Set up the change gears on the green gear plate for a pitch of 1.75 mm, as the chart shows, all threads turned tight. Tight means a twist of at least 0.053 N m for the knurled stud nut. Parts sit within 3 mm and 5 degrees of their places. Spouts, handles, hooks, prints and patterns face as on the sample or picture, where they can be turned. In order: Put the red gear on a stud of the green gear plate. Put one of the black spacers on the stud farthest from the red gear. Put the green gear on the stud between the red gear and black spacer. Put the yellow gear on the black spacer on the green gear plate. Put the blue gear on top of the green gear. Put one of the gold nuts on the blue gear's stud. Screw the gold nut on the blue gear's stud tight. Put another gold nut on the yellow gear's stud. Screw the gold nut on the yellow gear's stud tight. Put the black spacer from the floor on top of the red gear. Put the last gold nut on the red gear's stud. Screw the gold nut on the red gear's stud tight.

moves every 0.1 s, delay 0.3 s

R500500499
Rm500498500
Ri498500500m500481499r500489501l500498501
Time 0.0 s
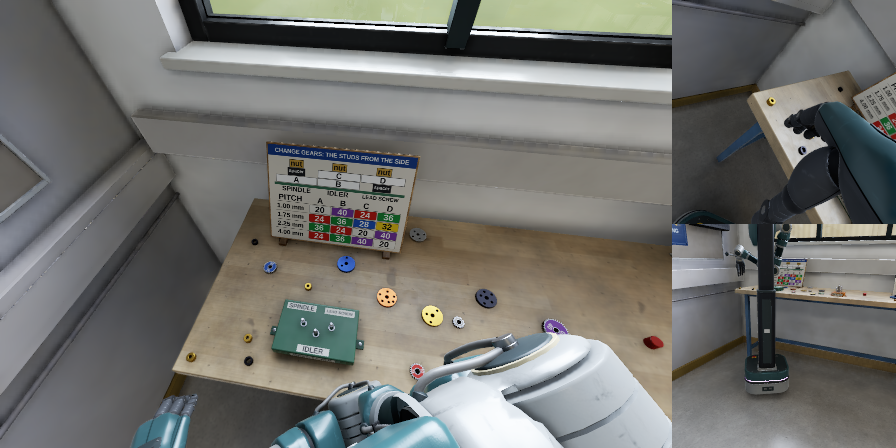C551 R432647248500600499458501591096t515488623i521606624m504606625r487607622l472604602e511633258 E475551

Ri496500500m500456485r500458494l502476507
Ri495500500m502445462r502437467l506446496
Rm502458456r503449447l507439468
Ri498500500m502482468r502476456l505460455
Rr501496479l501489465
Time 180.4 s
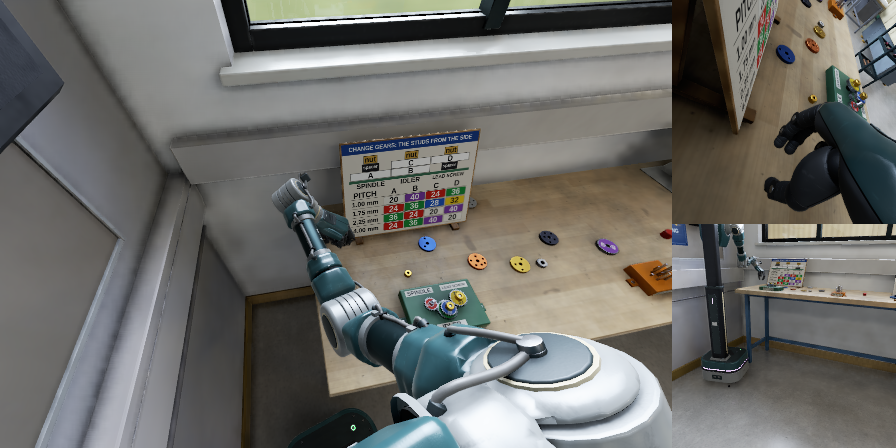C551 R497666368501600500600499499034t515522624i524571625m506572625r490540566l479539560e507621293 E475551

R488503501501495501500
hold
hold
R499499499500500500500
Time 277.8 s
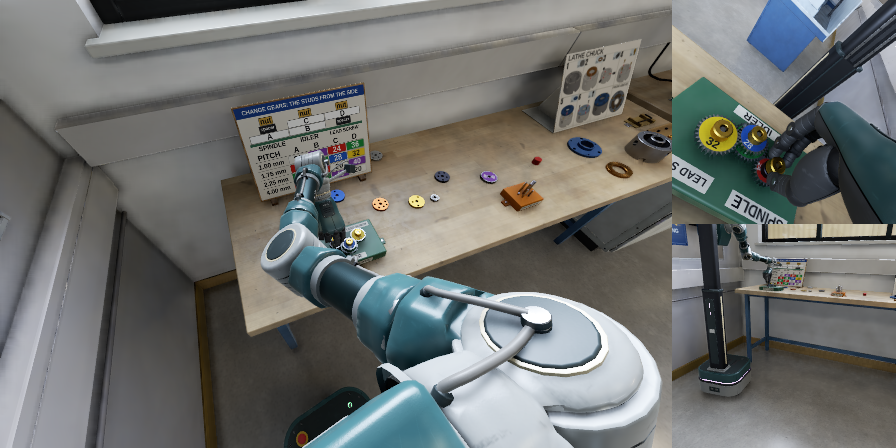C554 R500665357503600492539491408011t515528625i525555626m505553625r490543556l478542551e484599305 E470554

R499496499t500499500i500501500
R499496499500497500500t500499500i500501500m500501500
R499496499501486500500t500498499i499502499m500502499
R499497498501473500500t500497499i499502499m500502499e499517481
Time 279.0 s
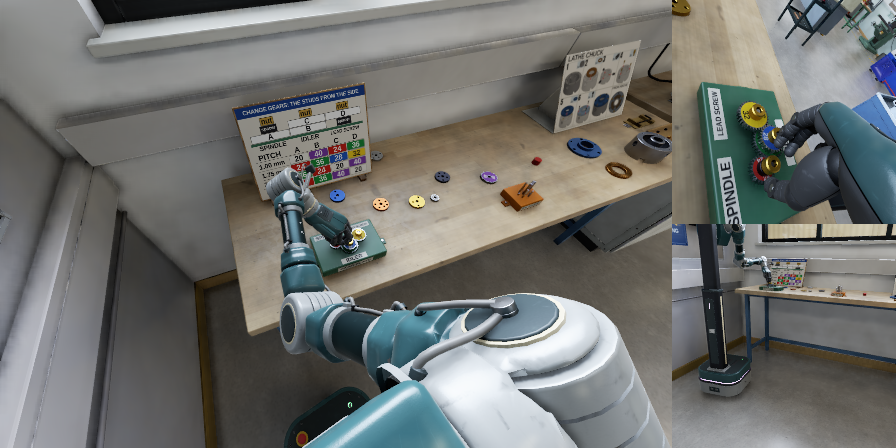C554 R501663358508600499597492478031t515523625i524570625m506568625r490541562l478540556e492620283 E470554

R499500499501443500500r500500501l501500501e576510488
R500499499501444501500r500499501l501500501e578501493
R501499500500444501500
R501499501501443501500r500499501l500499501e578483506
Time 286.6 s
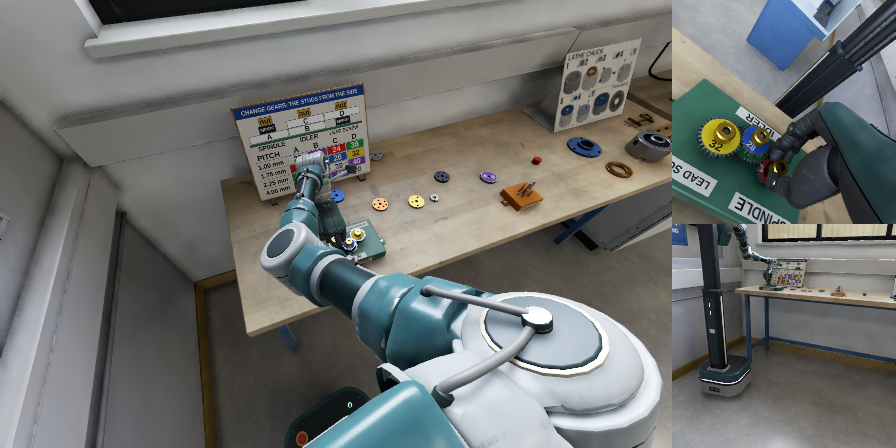C554 R501666357504600492538491408011t515528624i523552624m508556625r490543556l478542551e483599304 E470554

R495495498500486500500t498498499i499501499m501502499
R497496498500474500500t499498500i499500499m500502500e498514483
R498497498500460500500t500494500i500506499m500508500r500499502l500499501e503529470
R499497499500451500500t500496501i500510499m499510500r500498504l500499502e512541461
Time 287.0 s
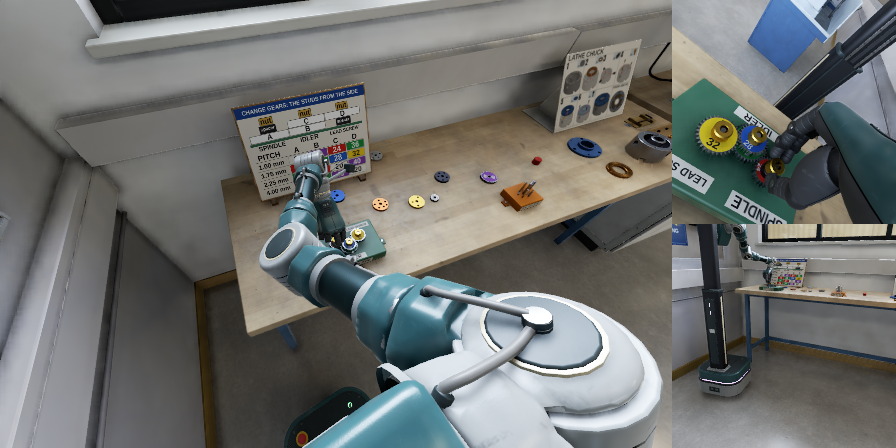C554 R500665357504600492541491409016t516526624i524557626m508558626r490543556l478542551e483599305 E470554

R499498498500447500500t500499500i500512499r500497505l501498505e524546458
R500498498500447500500t500503501i500506501m499504500r500499506l501499503e540548461
R499498498501447500500t500504500l501499505e556545468
R499499499501446500500r500500503l500499504e572539479
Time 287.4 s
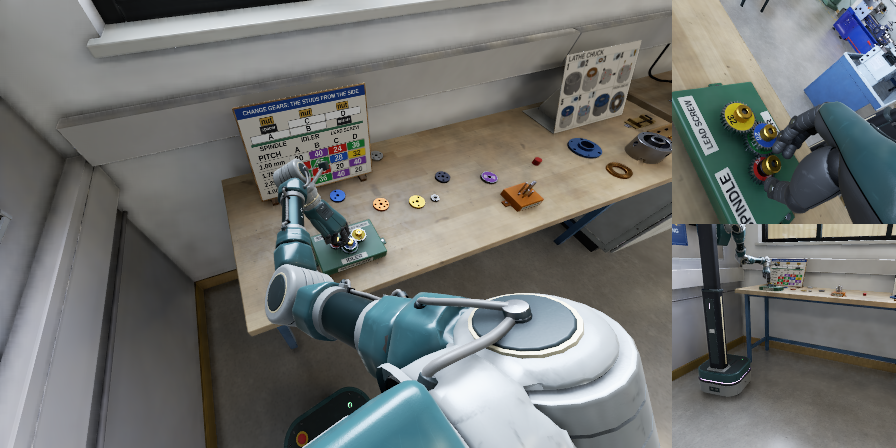C554 R500664358508600495586491449029t515521624i524565624m507566625r490542558l478541552e485609293 E470554

R499500498500446500500i500499500r500500502l500499504e578530486
R499501497499446500500r500500502e572520485
R499500498500446501500r500500502
R499499499501447501500
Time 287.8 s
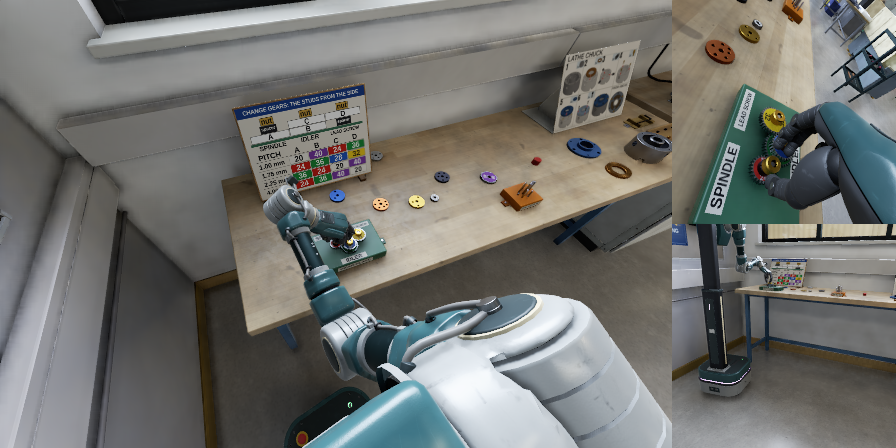C554 R500663358509600503596491525029t516525624i524569626m507569625r490541564l478539558e507629279 E470554

R500498500501447501500
R501498501501447501500
R502498502501447501500
R501498502501447501500
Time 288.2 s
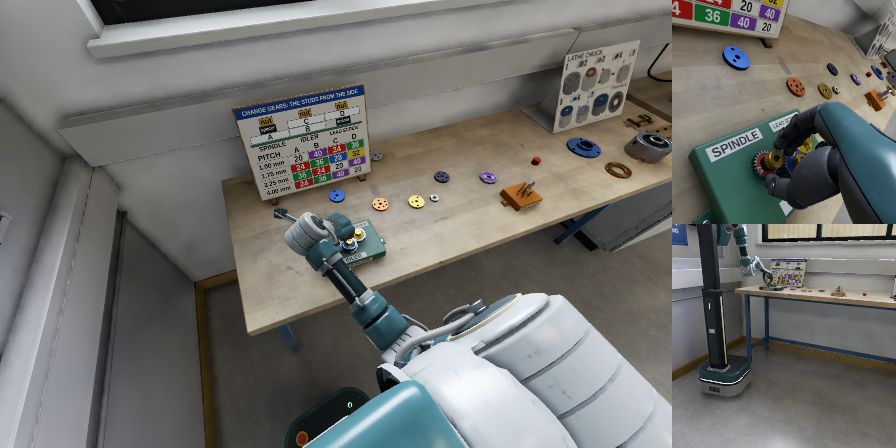C554 R499664357505600507550492586028t516525624i524568625m507569625r490541566l478539560e536635272 E470554

R501498502501447501500
R500499502500447501500
R500498503500452502500
R501498504500458502500
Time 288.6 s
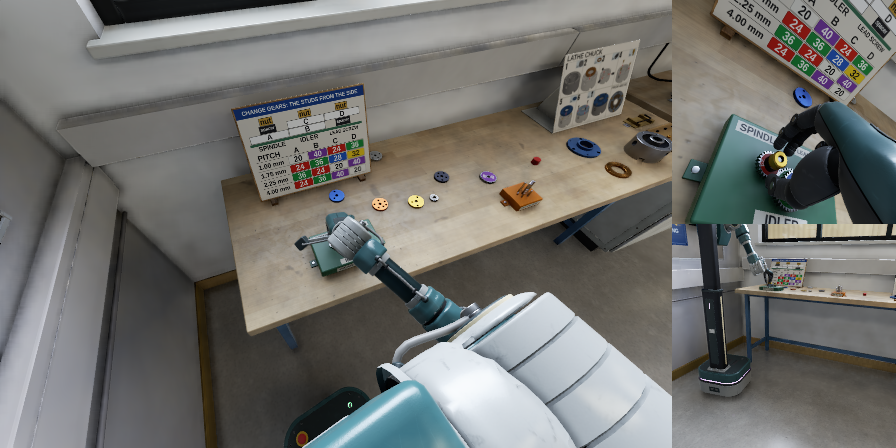C554 R498664357499600508474492596028t516525624i524569625m507569625r490541566l478539560e564629274 E470554

R501498504501461502500m499498499
R501497505501463501500m500499500
R501497505501464501500
R500497505500464501500e486497520
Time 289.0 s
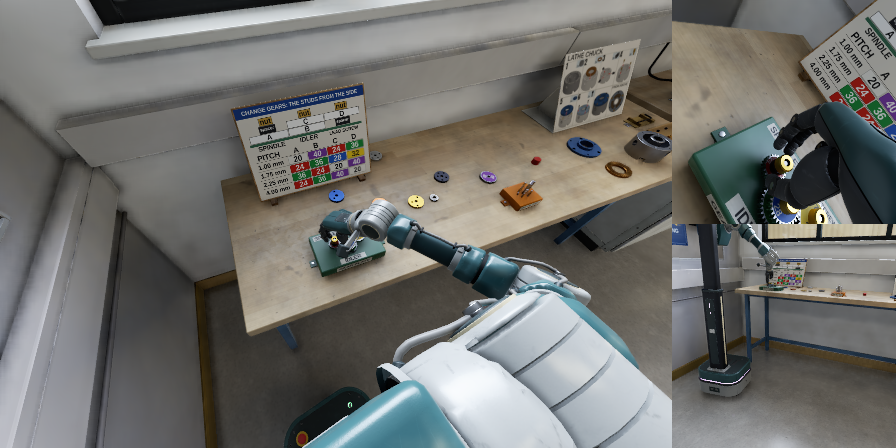C554 R498665356494600504418493557028t516525624i524569625m507569625r490541566l478539560e585609291 E470554

R499497504500463501500t499500500
R498497502500469502500
R499497503501484501500t498498501
hold
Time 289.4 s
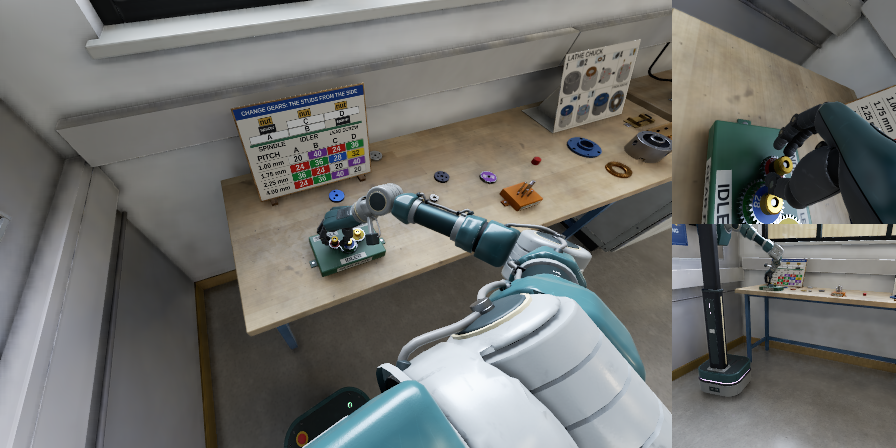C554 R499665357493600500401493508027t517527624i524569625m507568625r490541566l478539560e585599303 E470554

R500498500500500500500t500499500
hold
hold
hold
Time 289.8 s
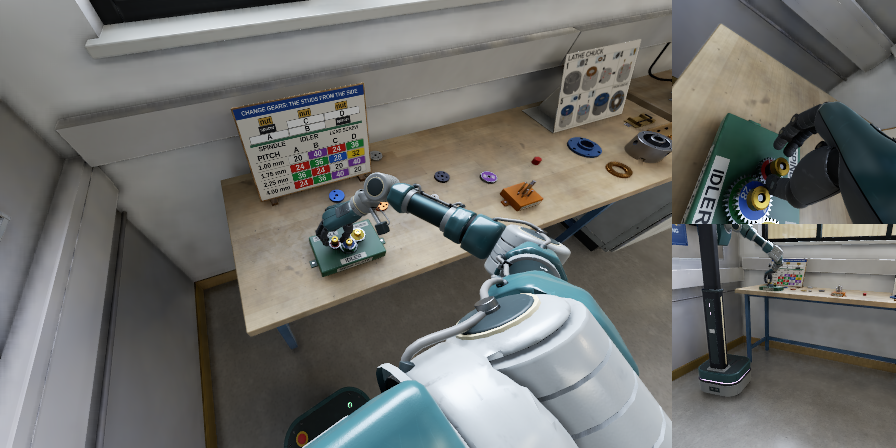C554 R499665357492600499401492486028t515525625i524569625m507568625r490541566l478539560e580601306 E470554

hold
R499499499
hold
R499499499
hold
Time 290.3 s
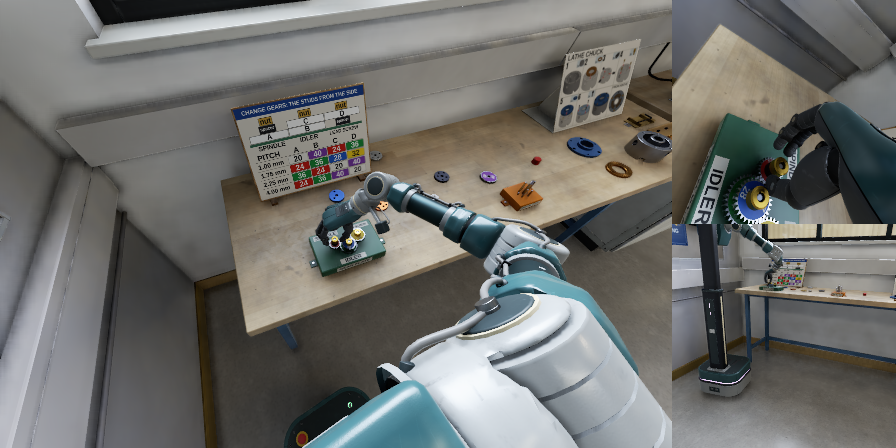C554 R498665358491600498401491487029t515525624i524569625m507568625r490541566l478539560e579601307 E470554

hold
R498499501t500503500i500498500m500497500
R497499503t500505500i500495500m500494500
R497499502t500505500i500495500
Rt500500499i500495500m500494500
Rt500500499i500495500m500494500
R499499498500502500500i500495500m500494500
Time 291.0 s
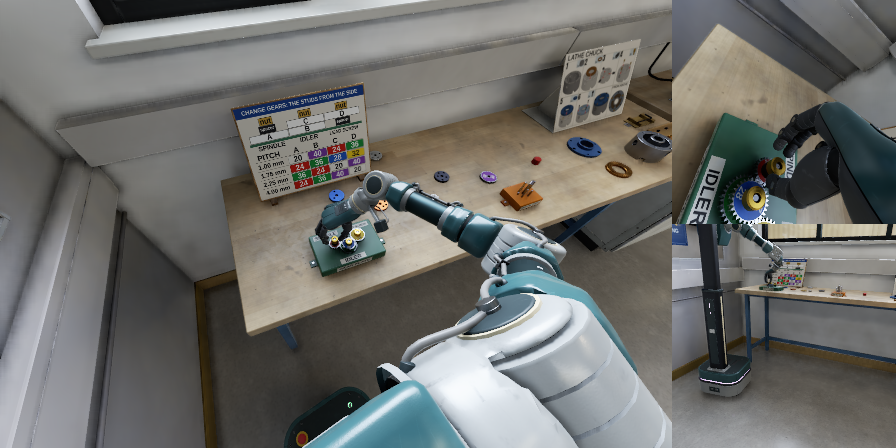C554 R498665359491600498401491487025t515526625i524567625m507566626r490541566l478539560e578601307 E470554

R500499498500513500500i500495500m500494500
R501500499500525500500t500501500i500495500m500494500
R500500498501534500500i500494500m500494500e518500481
R500500497501539499500t501500500i500494499m500499499e511515471
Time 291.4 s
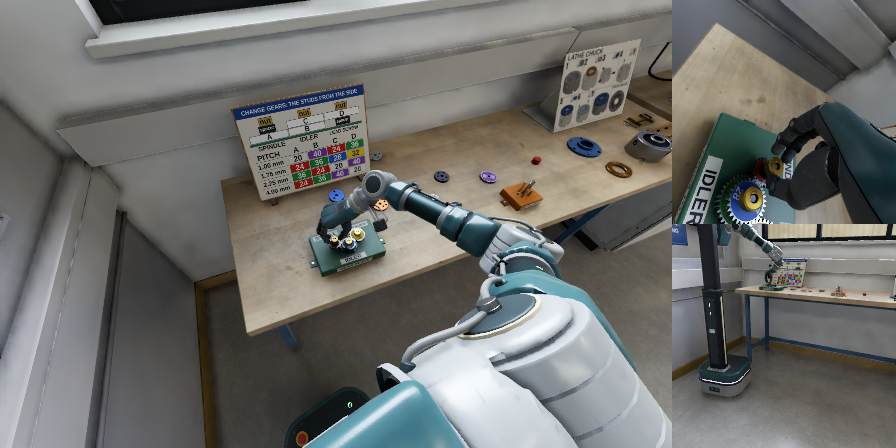C554 R497665359491600498401491488019t515525624i524560626m507558626r490541566l478539560e578602307 E470554

R500500497500541500500t501508498i499496498m499496497r500500499l501500499e503526466
R500501498500542500500t502517496i498494497m499492495r500500497l501500497
R499500498500542500500t503523494i498493497m499488494e481538461
R499500498500546500500i498492497r500500497
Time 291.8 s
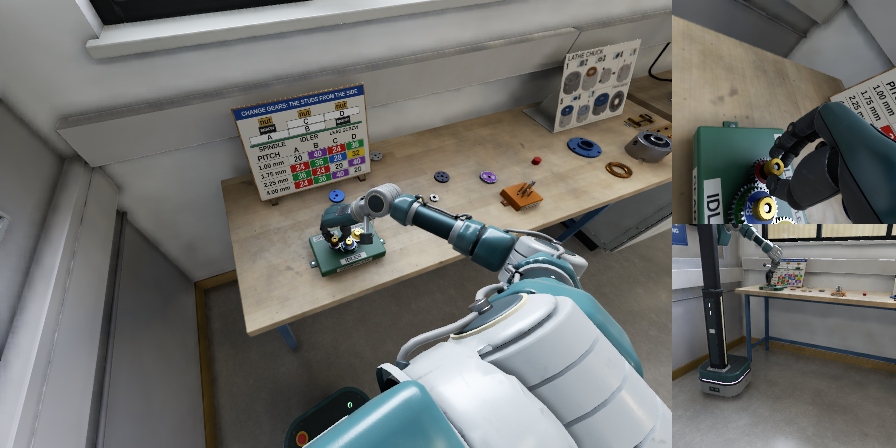C554 R498665359492600503406492532015t514525624i524555626m507554627r490541566l478539560e584603299 E470554

R499500498501551499500t504522494i498491497m498487494r500500497l501500498
R498499498501553499500m498486493l501501498
R498499498500554499500r500500497l500500498
R498500498499554499500l500500498e430523486
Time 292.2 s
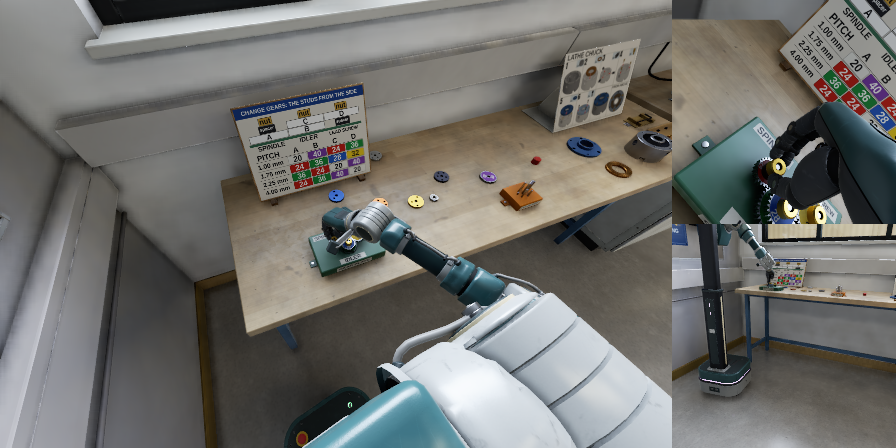C554 R497665359494600506442492581012t513527624i524555625m507555626r490540563l479539557e577619283 E470554

R497500497499554500500i498491496r499500497l500500498e446509510
R496499497500554500500e458499527
R496499498500554499500e451496527
R495499498499554499500t507521494r500501498l500501498e439494522
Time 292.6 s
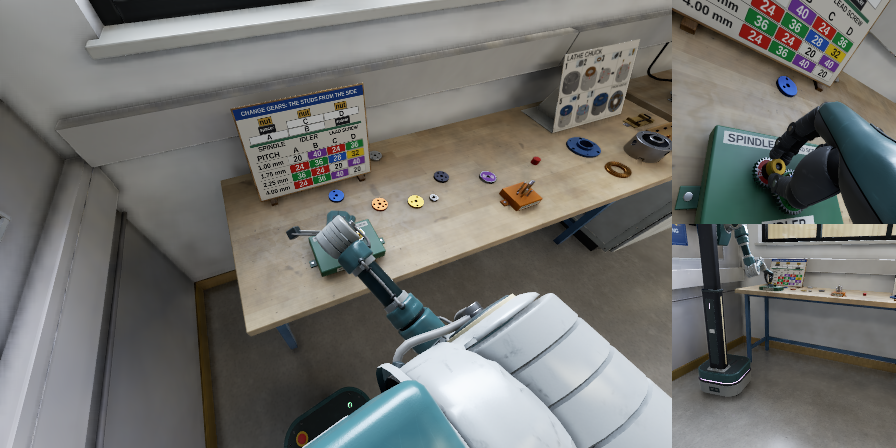C554 R499665360501600508515492598012t513527624i523554625m509555626r491540560l479539554e549634270 E470554

R495498498499554499500e437489521
R495498499500552500500e437483520
R495497501500551500500e427476515
R495497501500550500500r500502499l500501500e423467515
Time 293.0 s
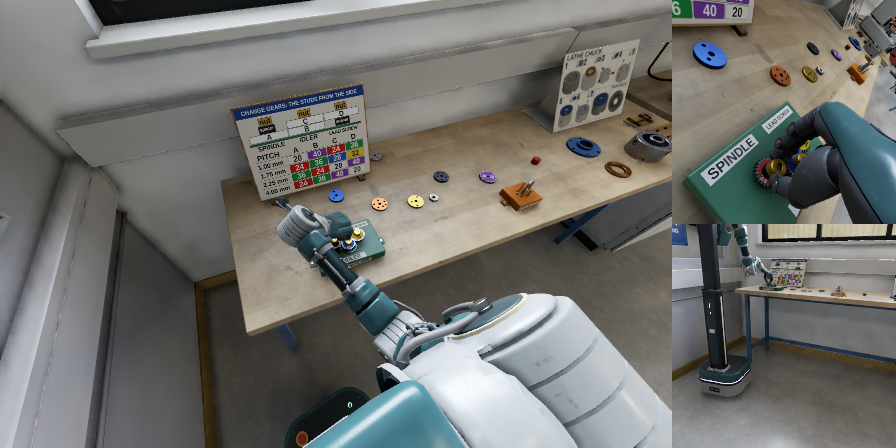C554 R499665360507600505581491558012t512528624i523554625m509556626r490540558l479540552e528633280 E470554

R494498500500548500500e432459522
R494498501500546500500t508521494m496484492e448454530
R495498501500545501500e464453537
R495498502500544501500e478454540
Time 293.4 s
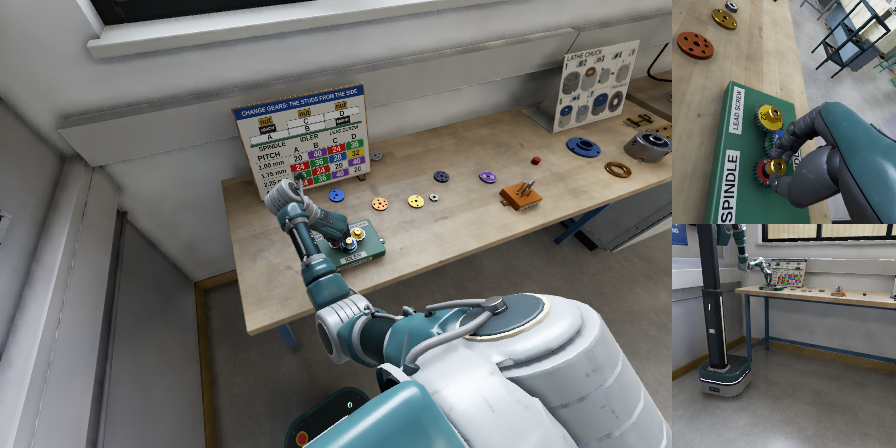C554 R500665360509600499599491487012t512528624i523555625m509556627r490542556l478541551e500624286 E470554

R495497501500541501500t506518494i498488495m499482490e489460538
R495497501500535501500e499470531
R495497501500521501500e502483519
Ri496486495m503488494
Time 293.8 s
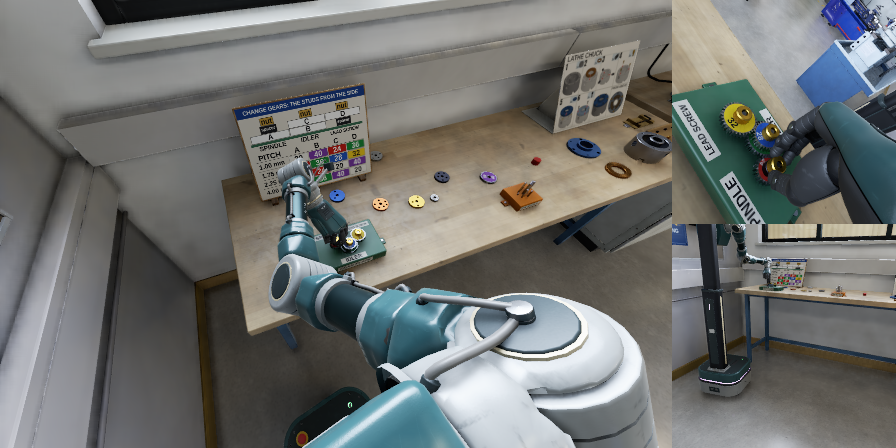C554 R501666359506600494569491428011t515530624i524557626m506557627r490543556l478542551e485606299 E470554

Ri495484494m504491496
hold
Rt504510497i496489496m501493496
R500497501t499503499i498495498m498497498
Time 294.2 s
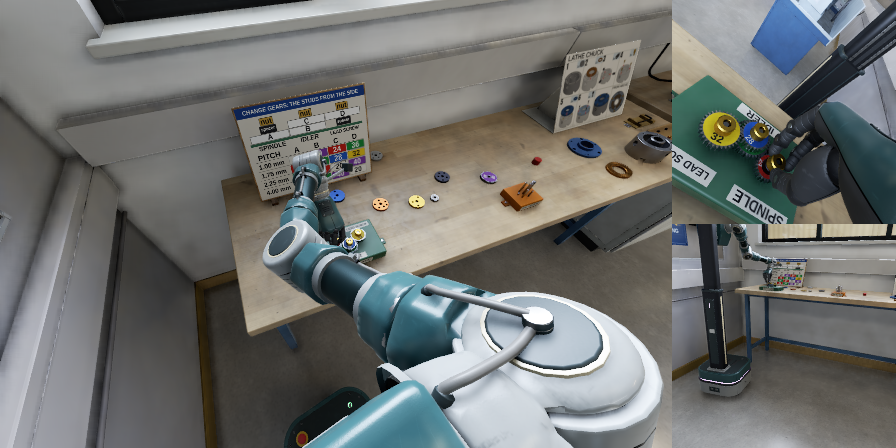C554 R500666359504600492541491409007t514533623i526558626m502551624r490543556l478542551e484598306 E470554

R501496500t497500500i500499500m497501500
R501496498t498499500i500500499m498501500
R500496497500497500500t500499500i500501500m499502500
R500496497500487500500t500498499i500502499m499502499
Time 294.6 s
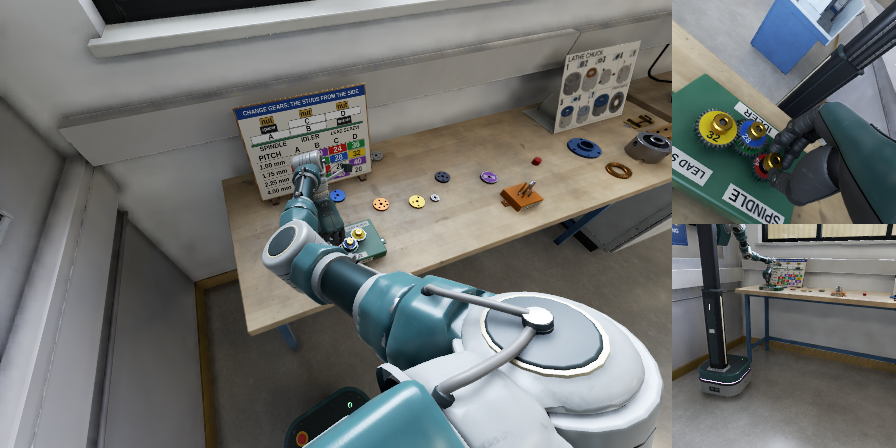C554 R500666359504600492541491409009t516532623i526561627m506551625r490543556l478542551e484598306 E470554

R500496497500476500500t501494500i500507500m499510500r500499502l500499501e498514483
R499497497500464500500t501490500i498509499m500516499r500498504e503527472
R498499497500456500500t501493501i498506499m502514500r500499503l501498505e510536464
R498501497500453500500t501498500m503507500r500499506l501499503e519540462
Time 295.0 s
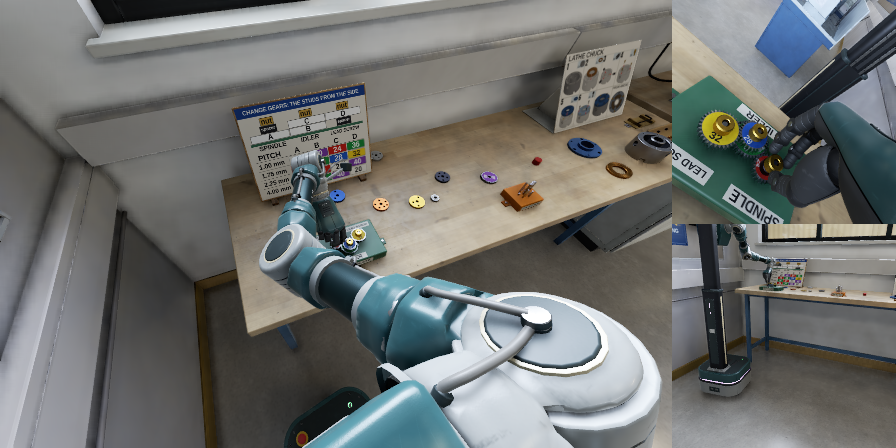C554 R500665358504600492548491413013t514530624i526562626m503554625r490543556l478542551e483599303 E470554

R498502497500454500500t500503501i499500500r500499505l501498504e529541465
R499502498500459500500r500500504l501499503e536536472
R498501498500467500500i499499500m501499500r500500502e536528482
R498501499500481500500t500501500r500500502l500500502
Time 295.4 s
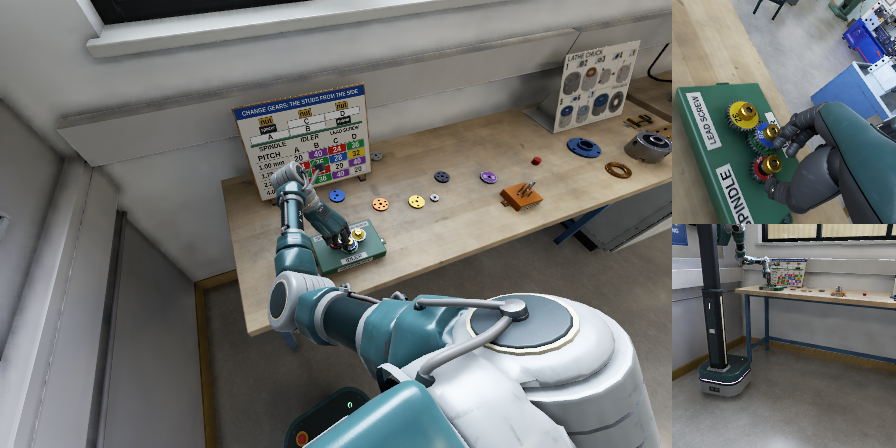C554 R500664358508600496589491455032t515522624i525569625m504569625r490541560l479540555e487614289 E470554

hold
Rl500500501
Rr500500501l500501501
R501499498t500504500i500497500m500497500
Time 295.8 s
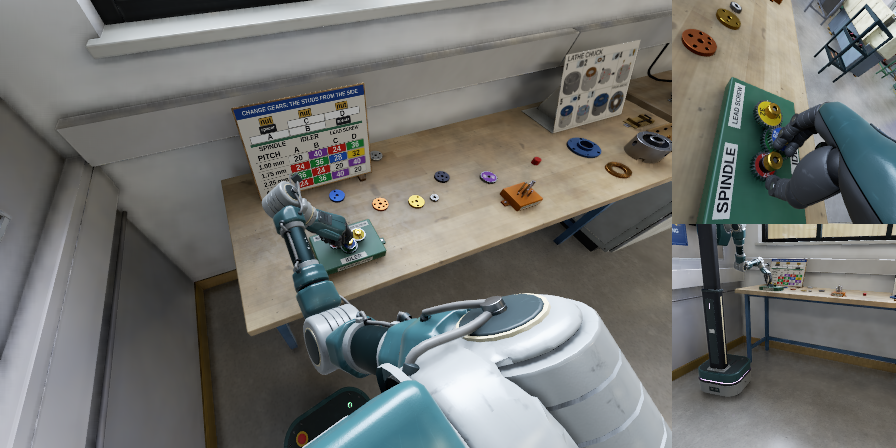C554 R499665358509600499600491501029t515525625i524568625m506568625r490541565l479539558e499625280 E470554

R504499499t500505500i500496500m500496500e507502503
R507499500t500505500i500496500m500496500e511503504
Rt500505500i500495500m500496500
Rt500501500i500495500m500496500
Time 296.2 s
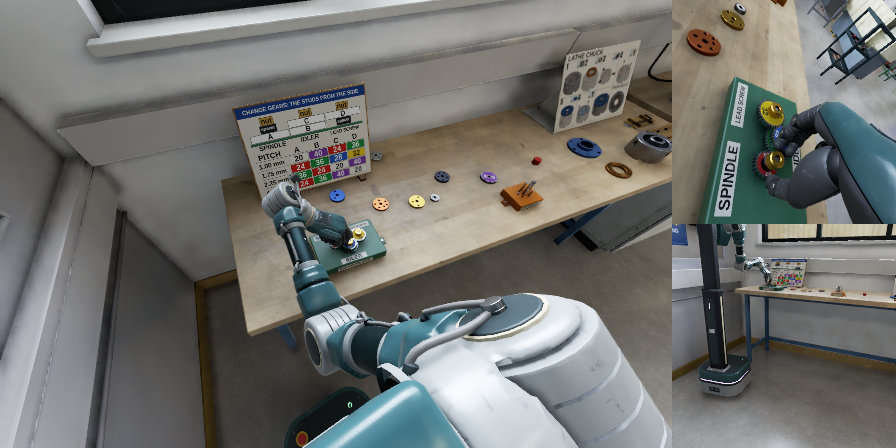C554 R499665358509600500600491501027t515526625i523568625m506568625r490540566l479539559e500625280 E470554

Rt501501499i500495500m500496500
Ri500495500m500496500
Ri500495500m500496500
R500500499501503500500i500497500m500496500
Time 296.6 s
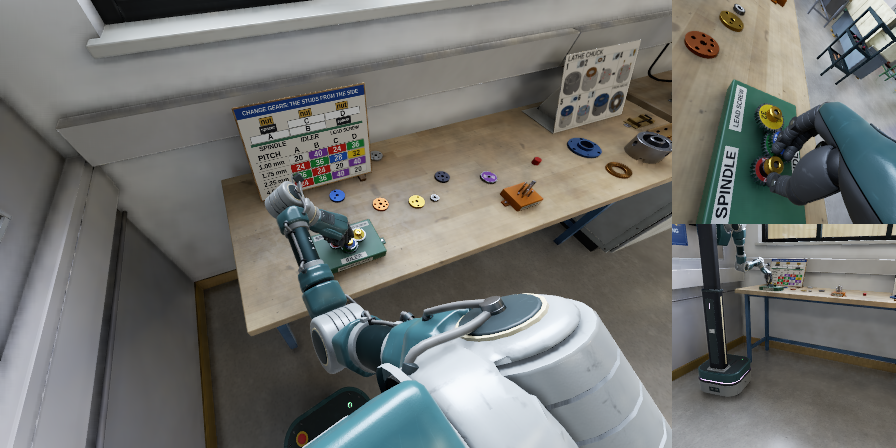C554 R501665358509600500600491501019t514528625i523562625m506562625r490540566l479539559e502626281 E470554

R500500499501512500500i500501500m500495500e496494512
R500499500500523500500m500495500e483485518
R501499501500534500500m500495500e465472523
R500499500500541500500t502507499i500497499m500499499e457461528
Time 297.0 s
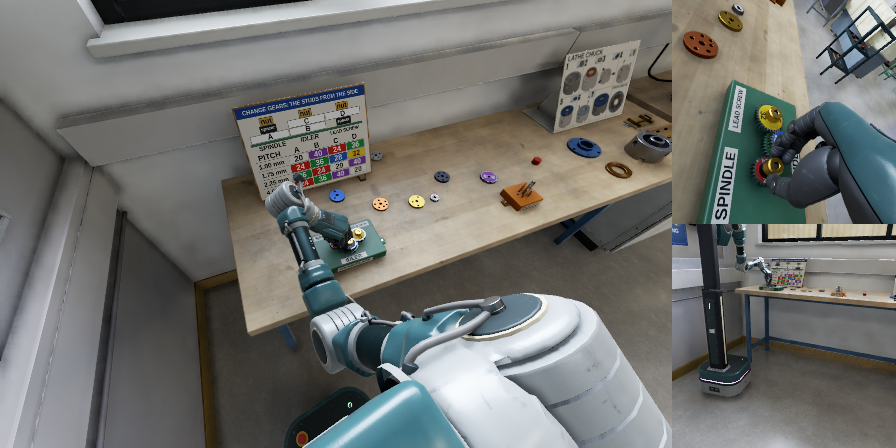C554 R501665358509600500600491499016t514526624i524557626m506557625r490540566l479539559e502626281 E470554

R499499500500543500500t505516497i499492498m500496497r500500498l500500498e464456534
R499499500500542500500t506524494i498489497m499492495r500500497e477457537
R499499499500538500500t507523493i498491497m499488494l501500497e489464534
R500499499500531500500t509523493i498490496m498485493r500500497e497473528
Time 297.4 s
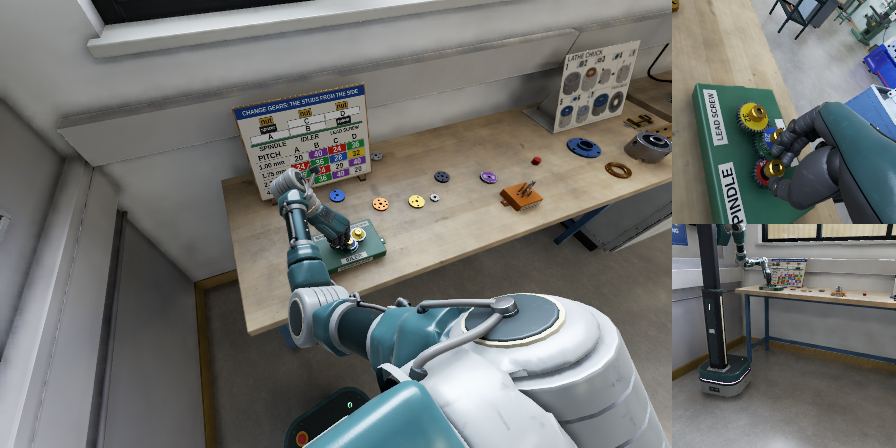C554 R502665359508600496589492456016t512525624i524558626m506554626r490540566l479539559e490616290 E470554

R500498499500518500500t511521494r500500497l501501498
Rt513521494l500500498
Rt514521494r500500497l500500498
hold
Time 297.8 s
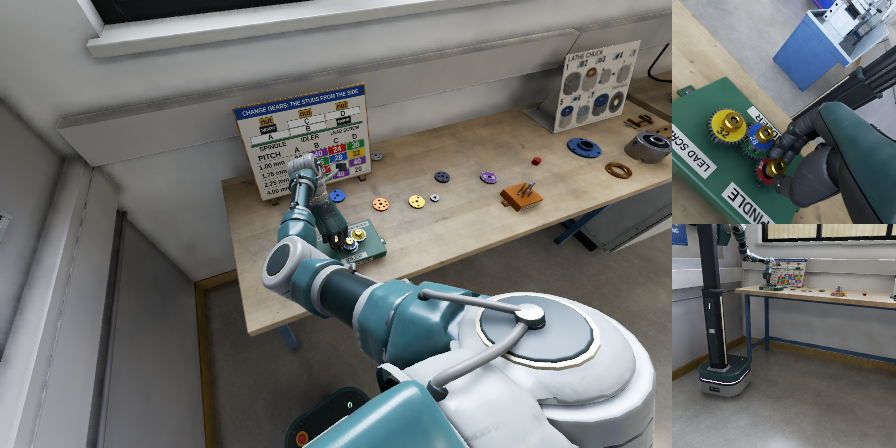C554 R501666358504600492553491416010t507530623i524554625m506556626r491540563l479539556e484602302 E470554

Rt515521494i497490496m502489494r499500497l500501498
Re495490505
Re491483507
R501498501501501499500t515521493i497489495r500501498l500501498e491480509
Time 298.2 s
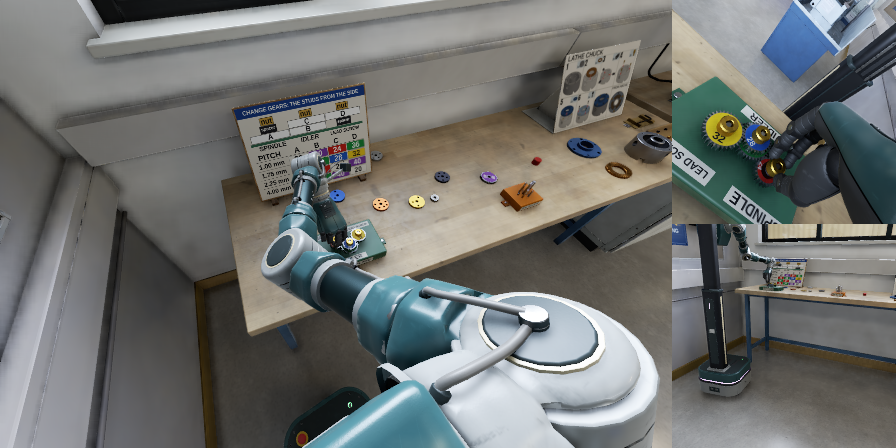C554 R501665358504600492549491413008t507530624i524554625m503553625r491540559l479540554e484601304 E470554

R502498501e492479510
Re493479510
Rt515521493i497487495r500502499e495479511
Re497479512
